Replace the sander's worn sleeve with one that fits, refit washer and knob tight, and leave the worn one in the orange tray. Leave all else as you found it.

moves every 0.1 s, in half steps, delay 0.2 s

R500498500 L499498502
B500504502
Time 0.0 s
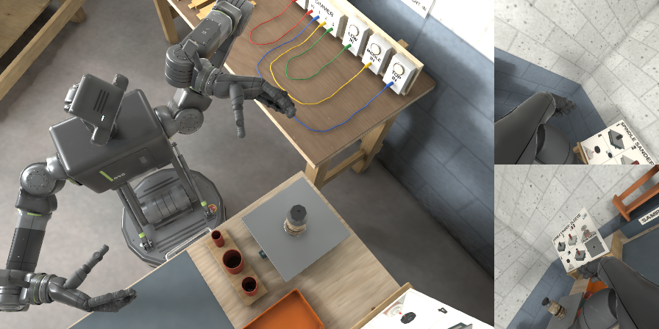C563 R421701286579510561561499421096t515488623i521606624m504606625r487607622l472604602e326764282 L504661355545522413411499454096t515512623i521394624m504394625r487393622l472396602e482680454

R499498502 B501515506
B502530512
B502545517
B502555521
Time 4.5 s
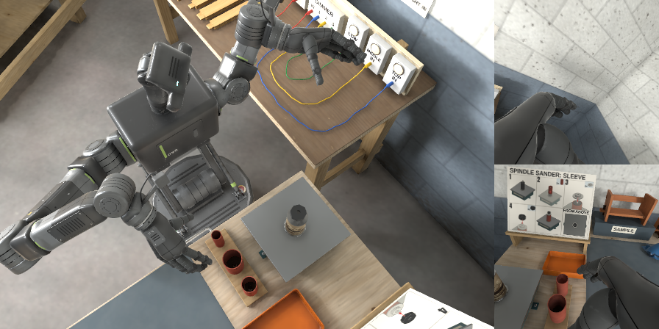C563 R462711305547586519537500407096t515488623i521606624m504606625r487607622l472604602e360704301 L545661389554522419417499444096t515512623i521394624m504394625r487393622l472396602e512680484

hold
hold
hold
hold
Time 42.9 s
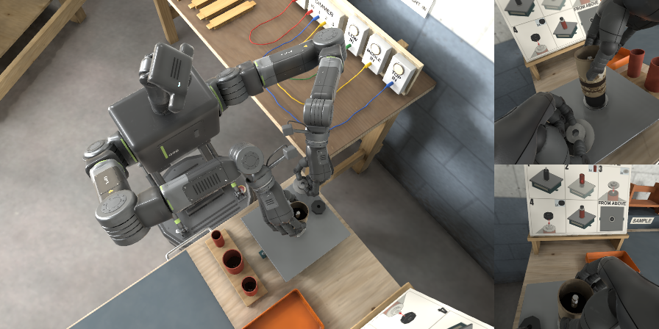C563 R524727327551586508516500401046t515515624i521576625m504577625r488571622l472573609e424692315 L530746354464591481456502590013t518472606i518434608m507455563r490458556l478458551e554721460

R493414472500504500500
R487438450501510498500r500497499
R484464428501514498500
R483484407500518500500
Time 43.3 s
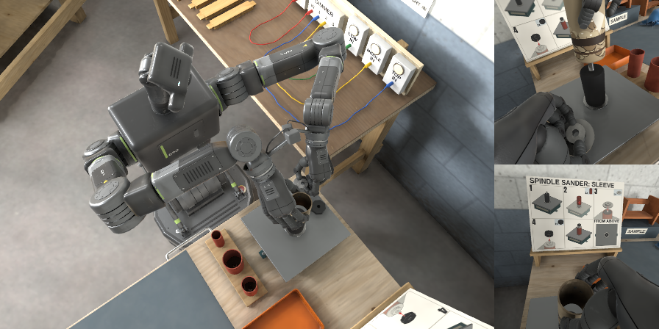C563 R524707325551586507515500401045t515515624i521574626m503575626r487569622l472570609e423686319 L530746354464591481456501590013t518472606i518434608m507455563r490458556l478458551e554721460

R481498396500520500500
R481504393498522499500
R479506392498522499500
R480512397500522500500
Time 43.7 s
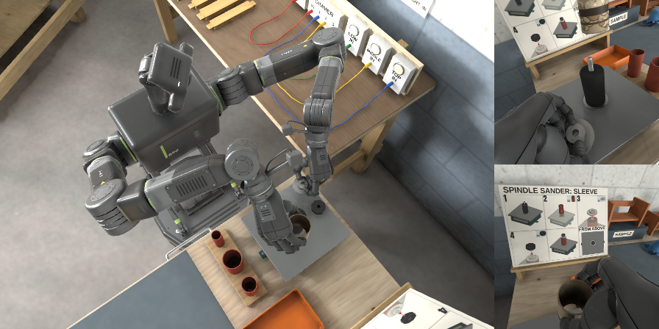C563 R521703307551586502504501400045t516514624i521574626m503575626r487569621l472570609e421687317 L530746354464591481456501590013t518472606i518434608m507455563r490458556l478458551e554721460

R481522403500520500500
R483540412498516499500
R483556422498512499500
R485576434500510500500
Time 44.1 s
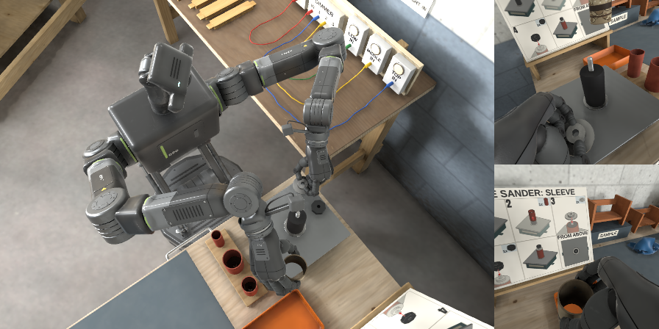C563 R518706286551586495489501401045t516514624i521574626m503575626r487569621l472570609e420690314 L530746354464591481456501590013t518472606i518434608m507455563r490458556l478458551e554721460

R488588443500508500500t500524495m501491498 Lt501489495i501510496r500499500
R489596449498508499500
R490596450498506499500
R491582456500506500500
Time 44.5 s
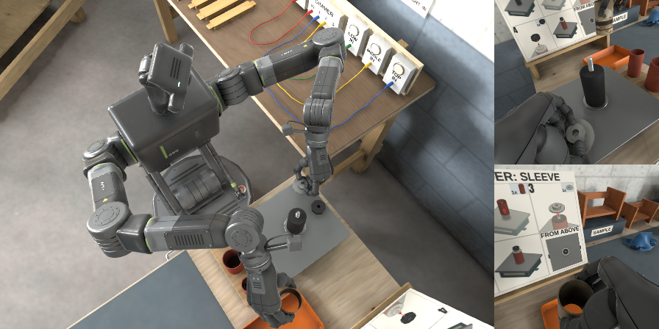C563 R516721271550586491481500402045t515515624i521574626m503575626r487569621l472570609e418698308 L530746354464591481456501590013t518472606i517434608m507455563r490458556l478458551e554721460

R491570463
R492550474500504500500
R493532482
R494512491
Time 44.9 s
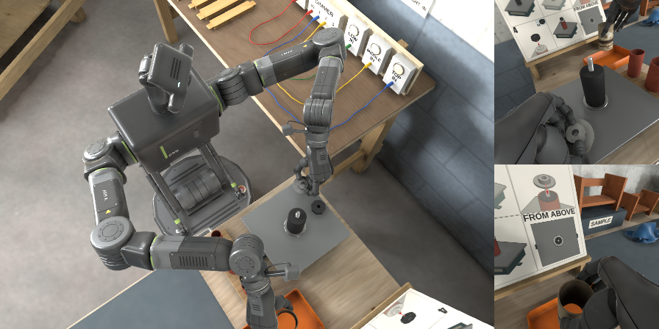C563 R514738262550586489478500403045t515515624i521574626m504575626r487569621l472570609e417706303 L530746354464591481456501590013t518472606i517434608m507455563r490457556l478458551e554721460

hold
hold
hold
R497504500
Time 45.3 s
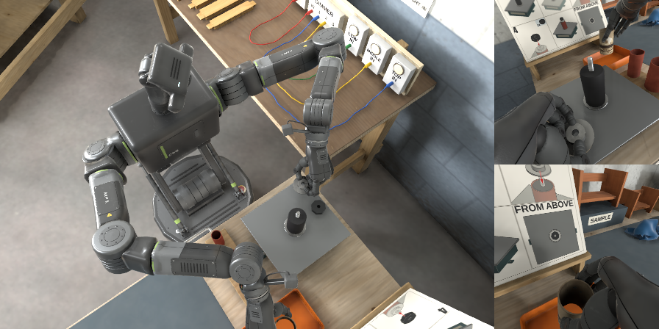C563 R514743259550586488477500403045t515515624i521574626m504575626r487569621l472570609e417708302 L530746354464591481456502590013t518472606i517434608m507455563r490457556l478458551e554721460

R497514500
R497528500
R496536499
R494542501
R494542501
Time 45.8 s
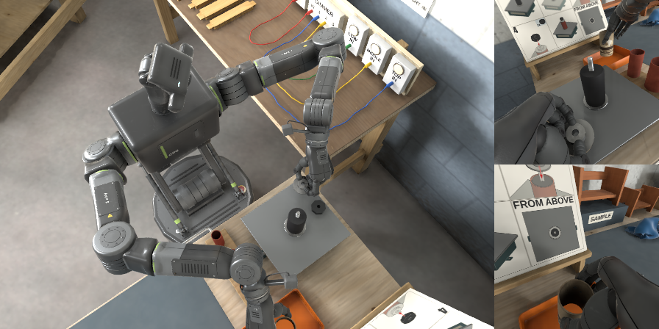C563 R514746259550586488477500403045t515515624i521574626m504575626r487569621l472570609e417710301 L530746354464591481456501590013t518472606i517434608m507455563r490457556l478458551e554721460

R497534500
R497524500
R497514500
R497506500
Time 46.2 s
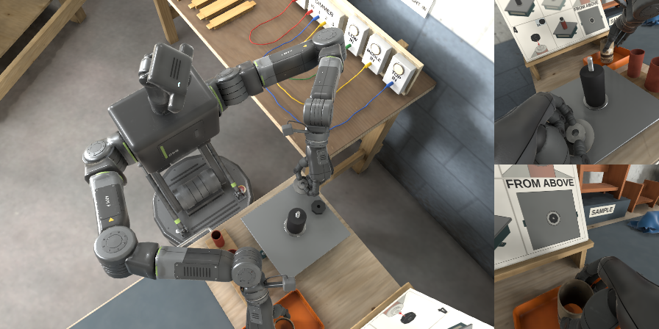C563 R514755259550586488477500403045t515515624i521574626m504575626r487569621l472570609e416713300 L530746354464591481456501590013t518472606i517434608m507455563r490457556l478458551e554721460

hold
Rt499523495i500486497
hold
hold
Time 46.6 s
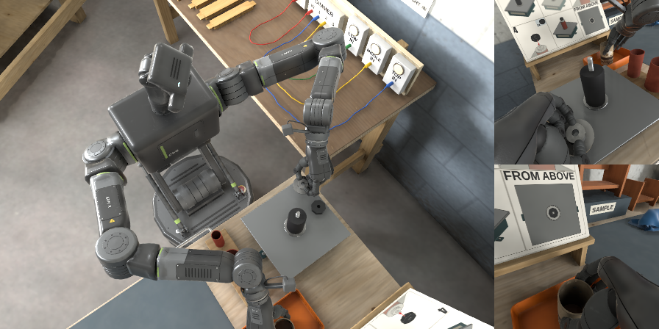C563 R514757259550586488477500403045t515515624i521574626m504575626r487569621l472570609e416714299 L530746354464591481456501590013t518472606i517434608m507455563r490457556l478458551e554721460

Rt500512499i500493499m500495499r500499500
R496496502t501500500i499500500m499500500r500499500
Rt501499500i500501500m500501500r500501500l500501500
Rt501499500i500502500m500502500r500502500l500502500
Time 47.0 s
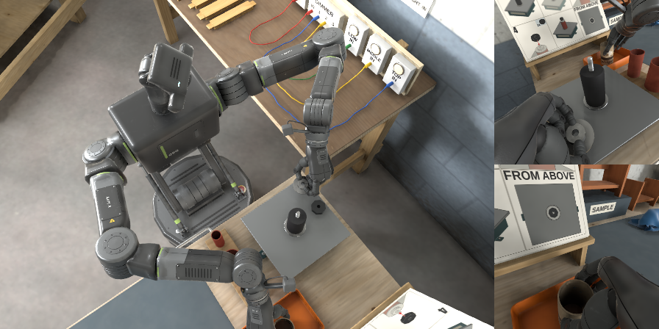C563 R514757259550586488477500403046t514514624i522574626m504576626r487569621l472570609e416714299 L530746354464591481456501590013t518472606i517434608m507455563r490457556l478458551e554721460

R494492501t500499500i500502500m500502500r500503500l500503500
R489484502t500499500i500503500m500503500r500503500l500504500
R482470504t500494500i500509500m500508500r500513500l500513500
R472456507t500490500i500513500m500512500r500516501l500519499
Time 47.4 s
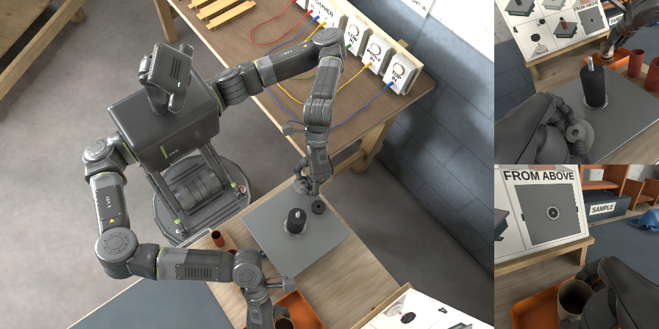C563 R513756259550586488477500403051t515511624i521577626m504578626r487571621l472572609e416714299 L530746354464591481456501590013t518472606i517434608m507455563r490457556l478458551e554721460

R462440511t500492500i500511500r500516500e466464499
R452426514t500496500r500510500e454460501
R445426523l500502499e450456503
R442436537502498501500e449464501
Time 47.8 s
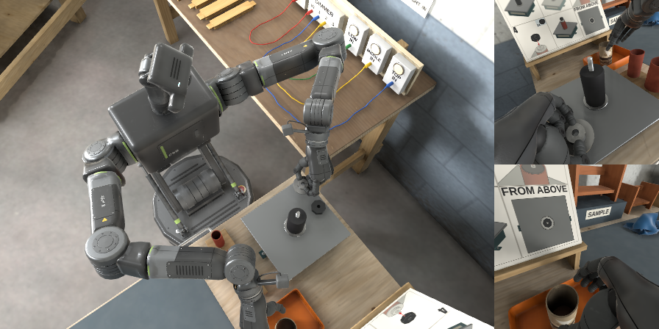C563 R509749260550586488477500403071t515503624i521589626m503589626r487587622l472591609e411710299 L530746354464591481456501590013t518472606i517434608m507455563r490457556l478458551e554721460

R439450554502496501500t500501500
R437466567500496503500l500503499
R435484579500496503500
R437492587500494503500
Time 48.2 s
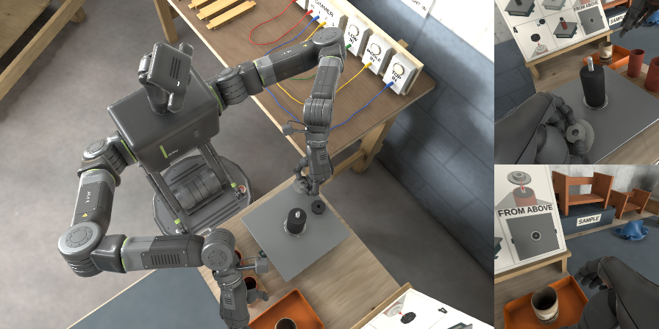C563 R498736267550586489478500403074t515502624i521591626m503590626r487592622l473590609e400702299 L530746354464591481456501590013t518472606i517434608m507455563r490457556l478458551e554721460

R436496592502494504500
R435496589502494504500
R435498589502494504500e459480511
R440502583502494504500
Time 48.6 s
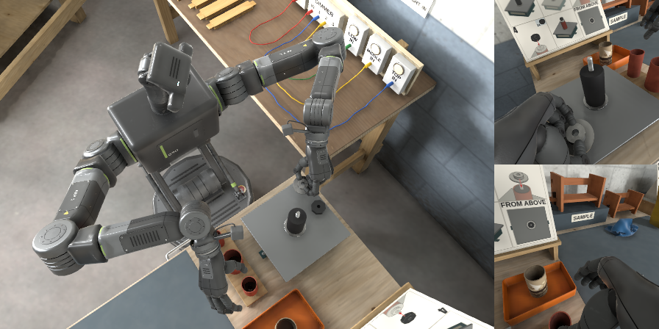C563 R485734284549587490481499402073t515502624i521591626m503590626r487592622l472593608e389699299 L530746354464591481456501590013t518472606i517434608m507455563r490457556l478458551e554721460

R451506568
R464508551
R477510530502498501500
R488510516
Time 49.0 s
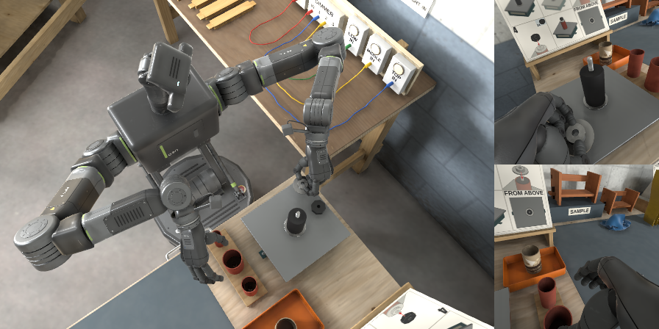C563 R474734300548588492484500401073t515502624i521591626m503590626r487592622l472593608e381695301 L530746354464591481456501590013t518472606i517434608m507455563r490457556l478458551e554721460

hold
hold
R496498502
hold
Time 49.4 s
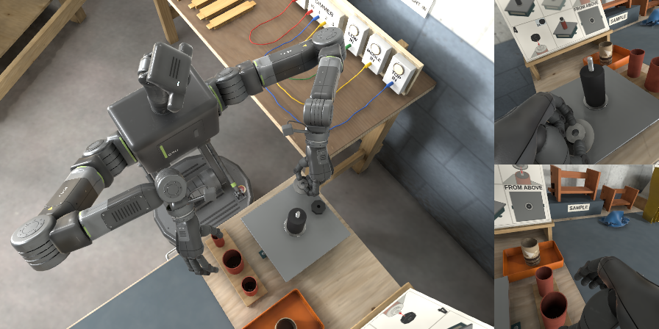C563 R471736304547588493485500401073t515502624i521591626m503590626r487592622l472593608e380696301 L530746354464591481456501590013t518472606i517434608m507455563r490457556l478458551e554721460

hold
R501506498
R507516498
R515534496
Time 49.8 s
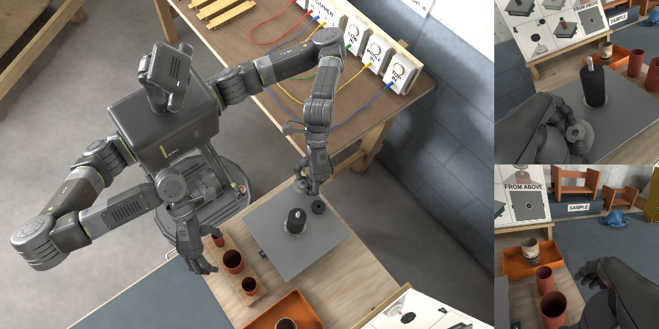C563 R471736304547588493485500401073t515502624i521591626m503590626r487592622l472593608e380696301 L530746354464591481456502590013t518472606i517434608m507455563r490457556l478458551e554721460

R521546496
R525558494
R526558492
R525550494e529516492
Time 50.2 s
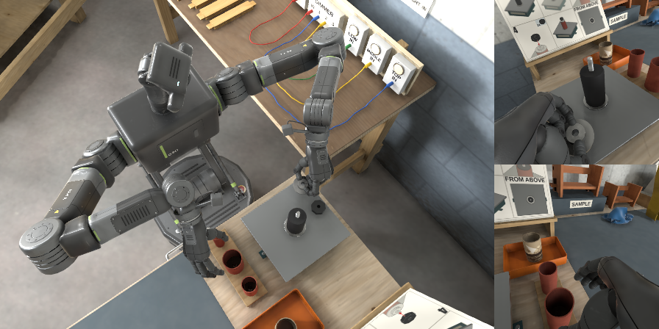C563 R475744303547588493485500401073t515502624i521591626m503590626r487592622l472593608e383698300 L530746354464591481456501590013t518472606i517434608m507455563r490457556l478458551e554721460

R518538496
R510524500
R504514501
R500504500
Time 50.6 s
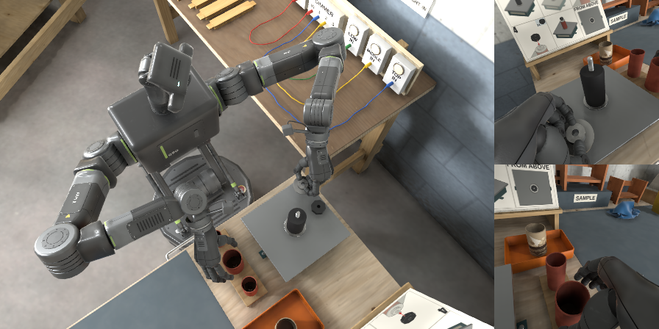C563 R479754302547588493485500401073t515502624i521591626m503590626r487592622l472593608e389702298 L530746354464591481456501590013t518472606i517434608m507455563r490457556l478458551e554721460

R498500499
hold
hold
R497498500500494500500t500505500i500496500m501495500r500495500l500495501
R497498500500492500500t500511500i500491500m501489500r500490500l500489501
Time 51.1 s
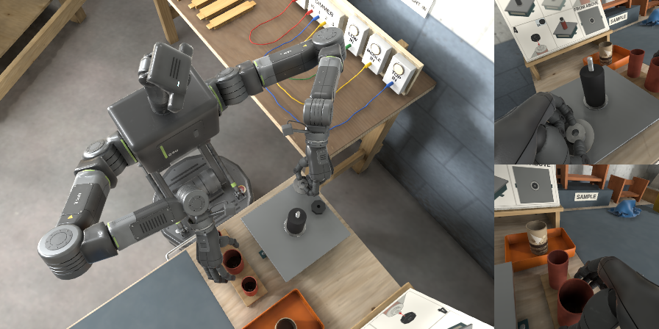C563 R480755302547588493485500401073t515502624i521591626m503590626r487592622l472593608e391703298 L530746354464591481456501590013t518472606i517434608m507455563r490457556l478458551e554721460

R496498499500494500500t500512500i500490500m500488500r500489500l500489501
R497496500t500511500i500490500m500488500r500489500l500488500
R497492500500498500500t500510500i500489500m500494499r500490500l500495500
R499482502t500501500i500500499m500498499r500495500l500497500
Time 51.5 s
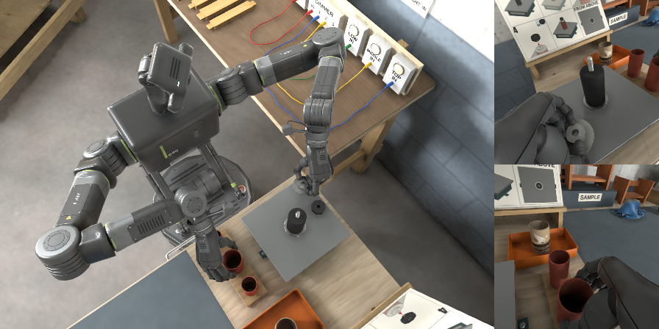C563 R480755302547588495489500401052t515513625i521581626m504579626r487581622l472581609e389703297 L530746354464591481456501590013t518472606i517434608m507455563r490457556l478458551e554721460

R497462500t501508499i500499499m500497498
R497442500t501516498i499496499m500496499
R500420503t501517497i499493499m500495498
R507404508500498500500t500518497i499490499m500490499r500498500l500498500
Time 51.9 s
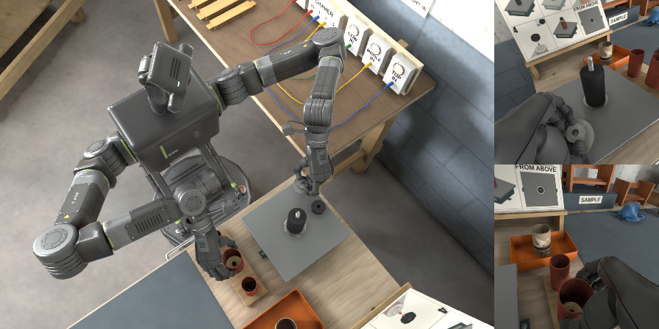C563 R480748302547588495490500401048t515515625i521579625m504579625r487574622l472577609e388701298 L530746354464591481456501590013t518472606i517434608m507455563r490457556l478458551e554721460

R522398514500492500500i500489499m500489498r500496500l500496500
R539398522500486500500e524456528
R554404531500482500500m501490498
R567408538498480499500
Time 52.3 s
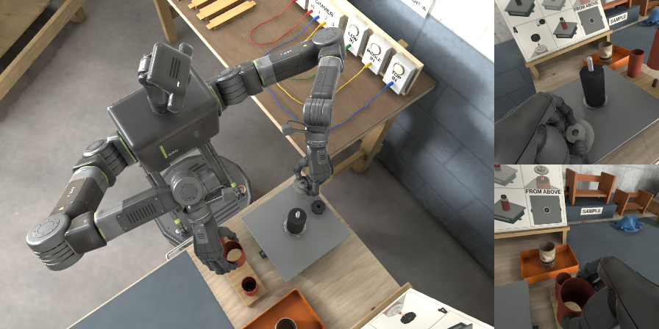C563 R483732304547588497493500400046t515517624i521578625m503578626r487572622l472574609e388695301 L530746354464591481456502590013t518472606i517434608m507455563r490457556l478458551e554721460

R571414541498478499500
R571418541498478499500
R573432543501482498500
R575446544501486498500
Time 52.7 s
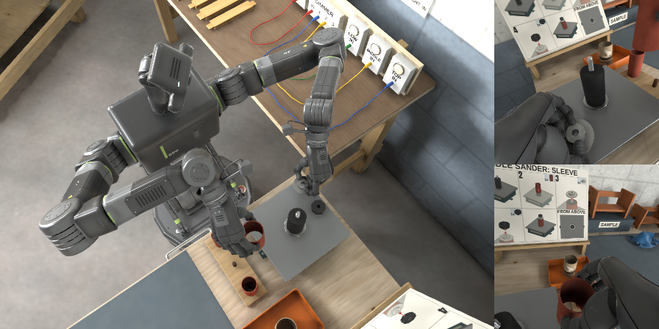C563 R497714312547588503507500400046t515516624i521577625m504578626r487571622l472573609e398687308 L530746354464591481456501590013t518472606i517434608m507455563r490457556l478458551e554722460

R578466546
R578482546498496499500
R569502542
R553512533
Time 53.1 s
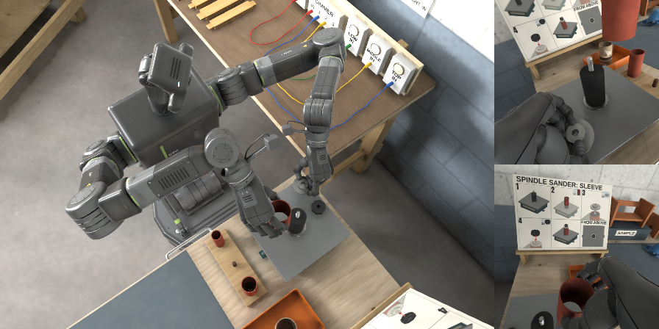C563 R513704321546588508516501401046t515516624i521577625m504578626r487571622l472573609e412684315 L530746354464591481456501590013t518472606i517434608m507455563r490457556l478458551e554721460

R531526518
R516532509
R504536505
R499534504
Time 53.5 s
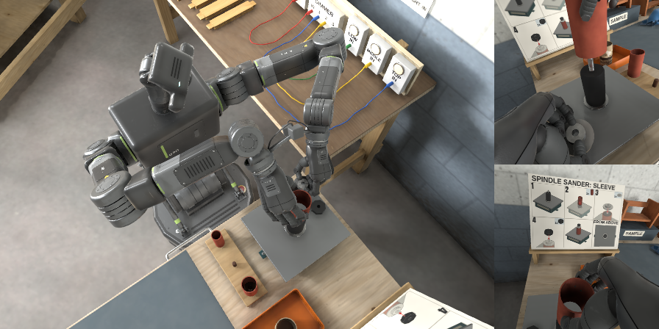C563 R524708326546588507516500401046t515516624i521577625m504578626r487571622l472573609e424684322 L530746354464591481456501590013t518472606i517434608m507455563r490457556l478458551e554721460

R497526500
R497516500
hold
hold
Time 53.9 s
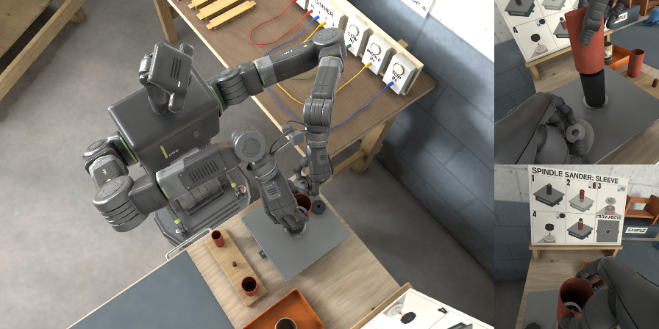C563 R524715327546588507516500401046t515516624i521577625m504578626r487571622l472573609e424687320 L530746354464591481456501590013t518472606i517434608m507455563r490457556l478458551e554721460

hold
R496500499
R496504499500500503500
R494510501
R496514502
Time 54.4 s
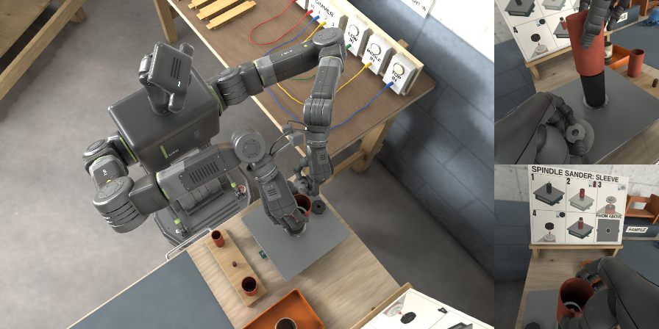C563 R524715327546588507516500401046t515516624i521577625m504578626r487571622l472573609e424687320 L530746354464591481456502590013t518472606i517434608m507455563r490457556l478458551e554721460

R497512500
R497508500
hold
R496500502
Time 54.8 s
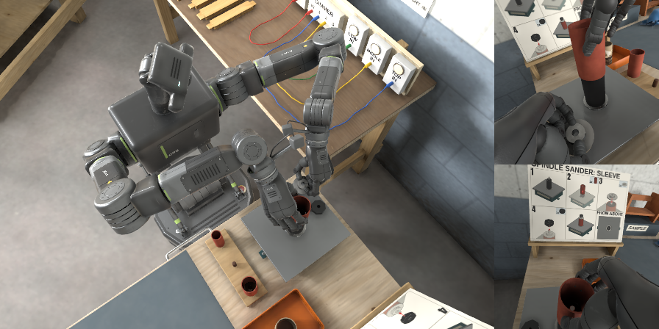C563 R524718327545589508516500401046t515516624i521577625m504578626r487571622l472573609e425688319 L530746354464591481456501590013t518472606i517434608m507455563r490457556l478458551e554721460

hold
R496498499
hold
R497502500
R497510500
R497524500
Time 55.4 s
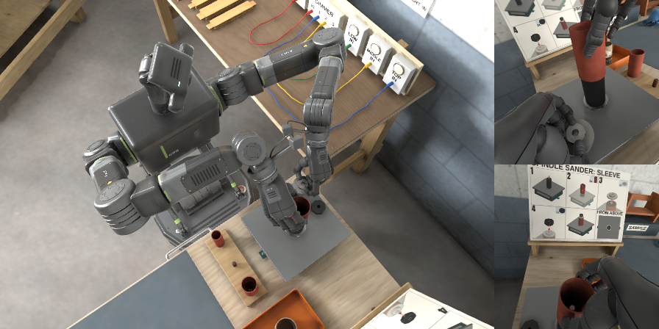C563 R524719327545589508516500401046t515516624i521577625m504578626r487571622l472573609e425688319 L530746354464591481456501590013t518472606i517434608m507455563r490457556l478458551e554721460

R497538500e500508493
R496552502
R496556502
R496556499
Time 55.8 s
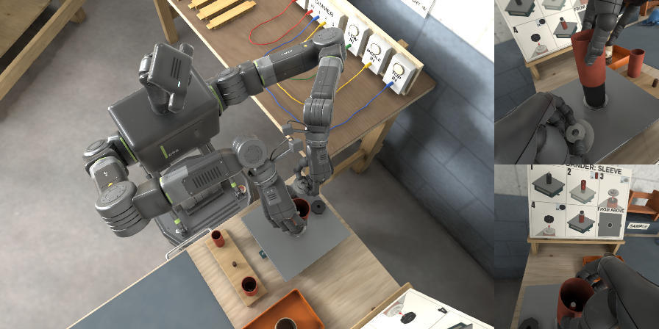C563 R524724327545589507516500401046t515516624i521577625m504578626r487571622l472573609e425689318 L530746354464591481456501590013t518472606i517434608m507455563r490457556l478458551e554721460

R497550500
R497540500
R497528500
R496518499
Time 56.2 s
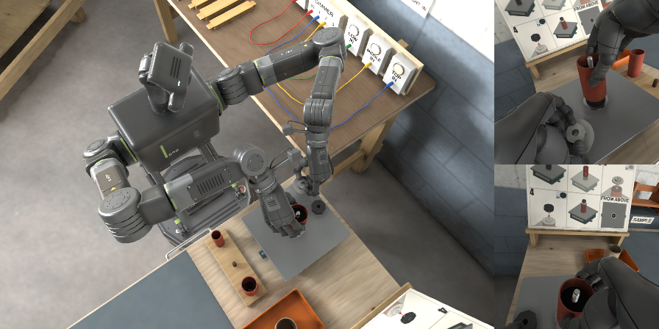C563 R524735327545589507516500401046t515516624i521577625m504577626r487571622l472573609e426693315 L530746354464591481456501590013t518472606i517434608m507455563r490457556l478458551e554721460

R496512499
hold
R497504500
R497502500
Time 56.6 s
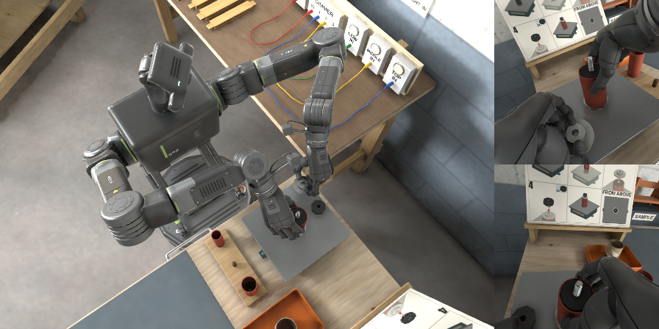C563 R524740327546589507516500401046t515516624i521577625m504577626r487571622l472573609e426695314 L530746354464591481456501590013t518472606i517434608m507455563r490457556l478458551e554721460

R497498500
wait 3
R497496500t500509499i500496500m500496499
Rt499500500i500499500m500499500
Rt500499500i500501500m500501500r500501500l500501500
R494496501t500499500i500502500m500502500r500502500l500502500
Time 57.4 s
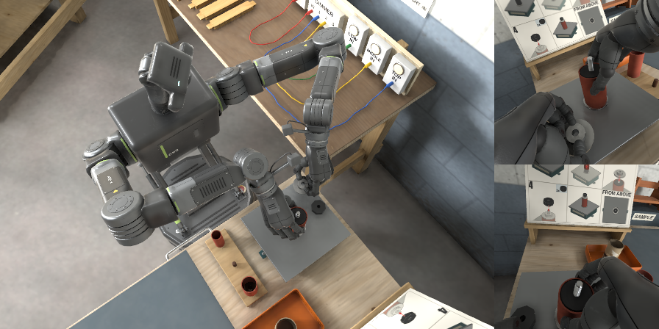C563 R524739327545589507516500401047t515515624i522577626m504578626r487571622l472573609e426695314 L530746354464591481456501590013t518472606i517434608m507455563r490457556l478458551e554721460

R492490501t500499500i500502500m500502500r500503500l500503500
R488482499t500498500i500503500m500503500r500504500l500504500
R481464498t500493500i500508500m500507500r500512500l500513500
R471446496t500489500i499511500m500511500r500518499l500517499 L497496500
R458428493t500492500 L497486498500498500500
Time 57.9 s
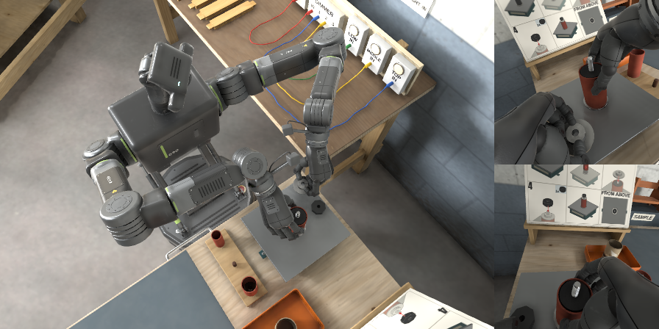C563 R523738327545589508516500401054t515512625i522581626m504581626r487575622l472577609e424693314 L530746354464591481456501590013t518472606i517434608m507455563r490457556l478458551e554721460

R446420489500498500500 L495472496500494500500
R430422483500496500500 L494448491500488500500
R420438477501494498500 L494428485501484498500
R406456469500490497500 L491412476501478498500
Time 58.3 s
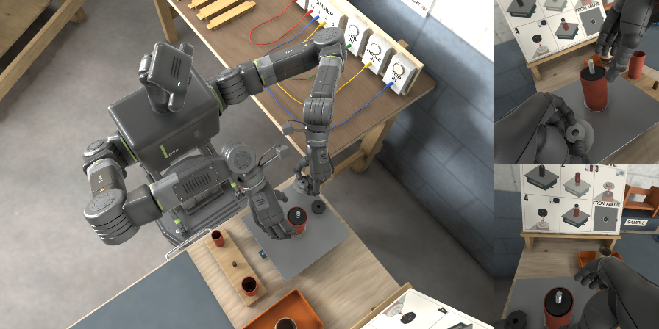C563 R516725325545589508516500401073t515503625i521591626m504591626r487591621l472593608e417689313 L530744353464591480454501589013t518472606i517434608m507455563r490457556l478458551e554720459

R396470462501488498500 L488410469500476500500
R390480457501488498500e383518466 L486424459500474500500
R390484457501488498500 L484444448500476500500
R390486457500486497500 L481468436500478500500e485446434
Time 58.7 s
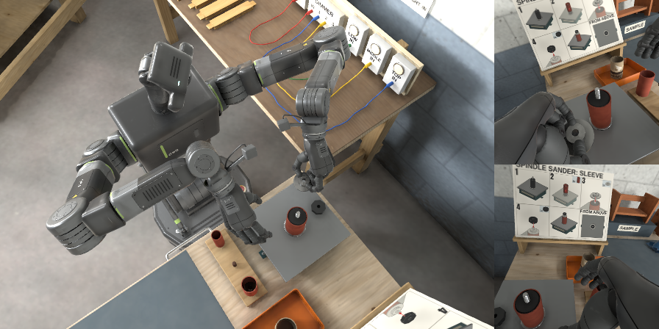C563 R498716319546588510522500403074t515502625i521591626m504591626r487592621l472593608e399688307 L529728349467591476442501582013t518472606i517434608m507455563r490457556l478458551e554712451

R391486458501486498500 L480486427498480499500e482450431
R402486461501488498500 L482500431500484497500
R416488469501490498500 L485506441498486499500
R441490478 L490510460500490500500
